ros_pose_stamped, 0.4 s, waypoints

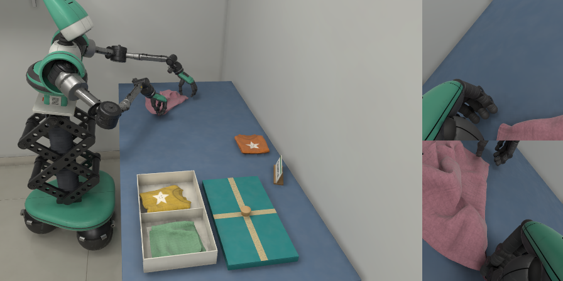R 498 -63 38, 0 1 -100, 89 47 0, 0, tips 12 45 122, 21 45 124, 3 52 128, -13 47 122, -27 49 109. L 693 162 35, -2 0 -100, -92 38 2, 50, tips 15 -14 124, 21 -79 125, 4 -80 126, -13 -80 121, -28 -82 109. Base. Camera 325 -1895 990, 22 82 -52, 97 -22 7
right_pose: {position: {x: 0.4977, y: -0.0633, z: 0.0380}, orientation: {x: -0.517, y: -0.856, z: -0.003, w: 0.002}}
right_gripper: {position: 0.0000}
right_thumb: {thumb_x: 0.0121, thumb_y: 0.0453, thumb_z: 0.1221}
right_index: {index_x: 0.0208, index_y: 0.0449, index_z: 0.1237}
right_middle: {middle_x: 0.0026, middle_y: 0.0517, middle_z: 0.1275}
right_ring: {ring_x: -0.0126, ring_y: 0.0470, ring_z: 0.1216}
right_little: {little_x: -0.0272, little_y: 0.0486, little_z: 0.1095}
left_pose: {position: {x: 0.6930, y: 0.1621, z: 0.0346}, orientation: {x: 0.556, y: -0.831, z: -0.007, w: 0.007}}
left_gripper: {position: 0.0504}
left_thumb: {thumb_x: 0.0146, thumb_y: -0.0142, thumb_z: 0.1245}
left_index: {index_x: 0.0209, index_y: -0.0792, index_z: 0.1252}
left_middle: {middle_x: 0.0036, middle_y: -0.0799, middle_z: 0.1259}
left_ring: {ring_x: -0.0127, ring_y: -0.0797, ring_z: 0.1212}
left_little: {little_x: -0.0280, little_y: -0.0816, little_z: 0.1094}
base: {forward: 0.0000, left: 0.0000, turn_left: 0.000}

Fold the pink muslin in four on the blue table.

right_pose: {position: {x: 0.4976, y: -0.0633, z: 0.0381}, orientation: {x: -0.517, y: -0.856, z: -0.003, w: 0.002}}
right_thumb: {thumb_x: 0.0211, thumb_y: 0.0786, thumb_z: 0.1016}
right_index: {index_x: 0.0184, index_y: 0.0257, index_z: 0.1126}
right_middle: {middle_x: 0.0054, middle_y: 0.0353, middle_z: 0.1186}
right_ring: {ring_x: -0.0126, ring_y: 0.0471, ring_z: 0.1217}
right_little: {little_x: -0.0276, little_y: 0.0491, little_z: 0.1094}
left_pose: {position: {x: 0.6968, y: 0.1632, z: 0.0179}, orientation: {x: 0.559, y: -0.829, z: -0.011, w: 0.009}}
left_gripper: {position: 0.0505}
left_thumb: {thumb_x: 0.0141, thumb_y: -0.0143, thumb_z: 0.1236}
left_index: {index_x: 0.0218, index_y: -0.0794, index_z: 0.1260}
left_middle: {middle_x: 0.0030, middle_y: -0.0799, middle_z: 0.1261}
left_little: {little_x: -0.0279, little_y: -0.0816, little_z: 0.1093}
